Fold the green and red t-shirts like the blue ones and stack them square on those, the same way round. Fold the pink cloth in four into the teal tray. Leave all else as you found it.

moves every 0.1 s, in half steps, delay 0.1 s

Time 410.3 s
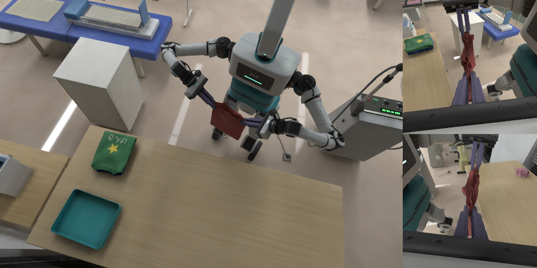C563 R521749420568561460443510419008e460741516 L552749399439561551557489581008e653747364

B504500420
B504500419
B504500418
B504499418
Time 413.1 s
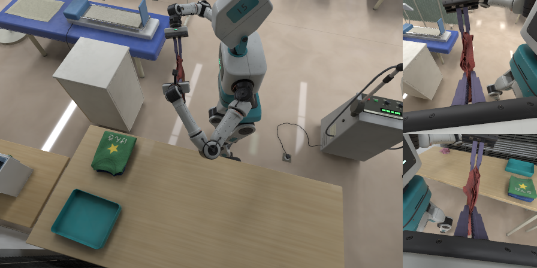C563 R467749495511561422401510494008e497741601 L470749458502561579599489506007e507747355

B562500500
B565500500
B567500499
B569500499
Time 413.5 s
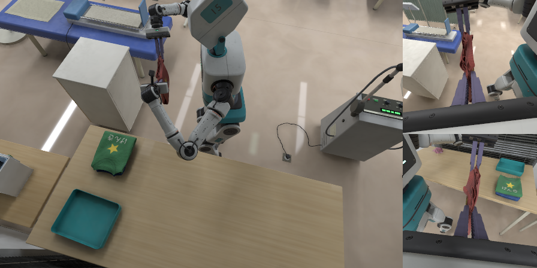C563 R440749493511561422401510494008e469741600 L442749456502561579599489506007e479747353

B571500499
B572500499
B571500499
B570500500
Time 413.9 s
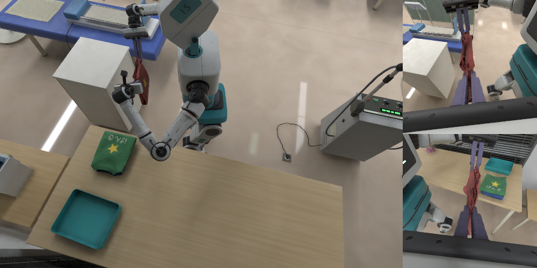C563 R408749492511561422401510494008e438741598 L411749454502561579599489506007e447747352

B568500500
B565500499
B561500499
B557500500
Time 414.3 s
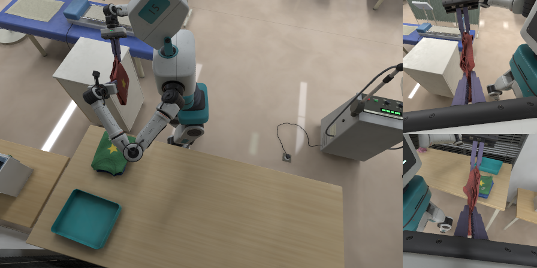C563 R379749490511561422401510494008e410741596 L381749453502561579599489505007e418747350

B552500500
B546500499
B540500499
B534500500
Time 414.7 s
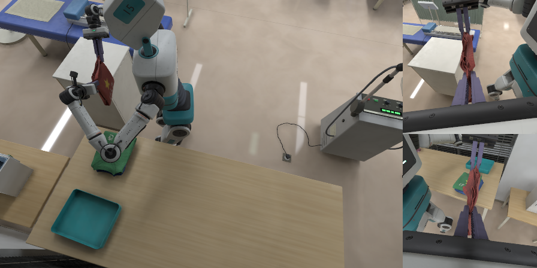C563 R357749489511561422401510494008e389741595 L359749452503561579599489505007e397747349

B528500500
B520500500
B513500500
hold
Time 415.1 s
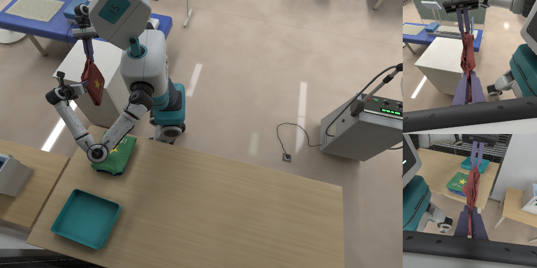C563 R346749488511561422401510494008e379741595 L348749451503561579599489505007e388747349

B501500503
B500500510
B502500518
B503500526
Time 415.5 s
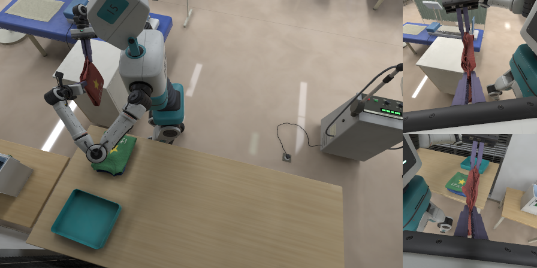C563 R345749487512561422401510492008e376741593 L348749449501561579599489507007e391747347

L499500497 B504500533
R501498498 B505500541
B505500547
B506500553
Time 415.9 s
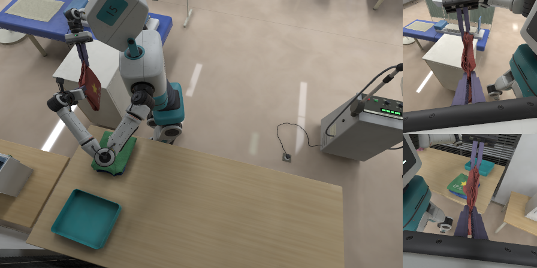C563 R342749476521561424402510482008e360741584 L349749439492561579598489518007e404747342

B506500559
B507500565
B507501569
R501500498 L501500498 B507501573
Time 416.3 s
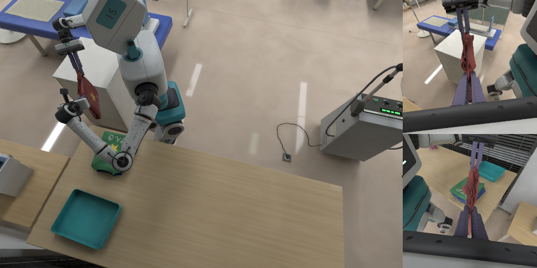C563 R341749457534561429407510464008e337741566 L354749423478561576593489535008e427747337

L503500499500498500500 B508501577
B508500580
B508500581
B508501582
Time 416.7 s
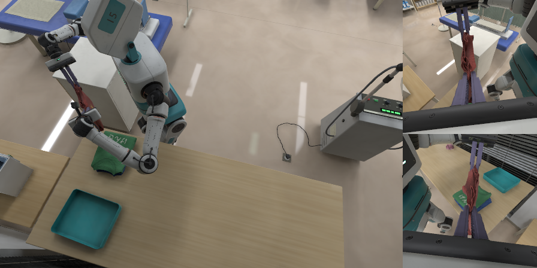C563 R344749434550561439418510443008e314741538 L365749403460561568582489557008e457747337

B509501583
B509501582
B508500581
B508500580
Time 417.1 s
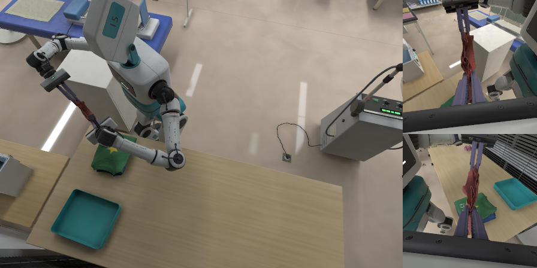C563 R353749410564561453435510425008e298741504 L381749386444561556565489575008e486747345

B508501577
B508501574
B507501570
B507500565
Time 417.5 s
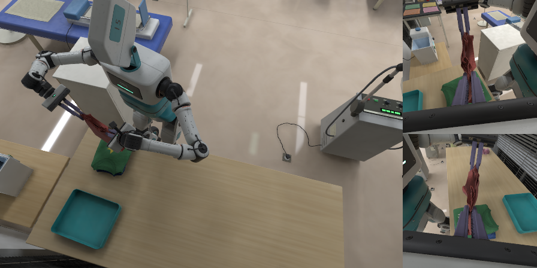C563 R368749389574561471457510410008e291741470 L402749373432561540543489590008e511747359

B506500560
L498500499 B505500554
B505500548
R499500502 B505500542
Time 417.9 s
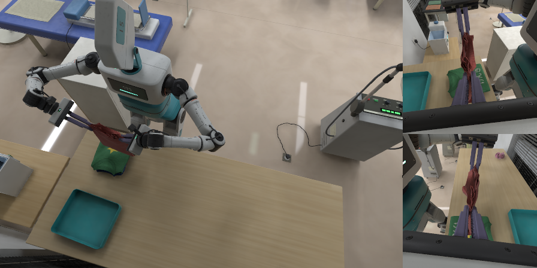C563 R379749379577561483471510405008e291741445 L415749368427561530529489595008e526747372

B504500535
B503500527
B502500519
B501500512
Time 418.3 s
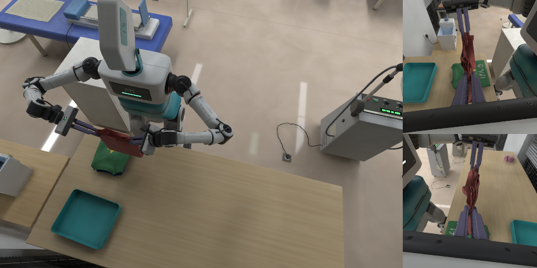C563 R387749373578561490480510403008e293741432 L424749366424561522520489597008e533747379

R497500501 L498500499
hold
hold
hold
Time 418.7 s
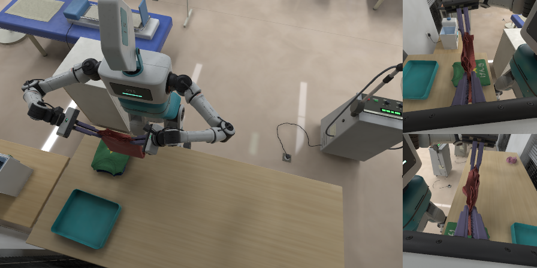C563 R388749373579561491481510402008e293741431 L425749366424561521519489598008e534747380

hold
hold
hold
hold
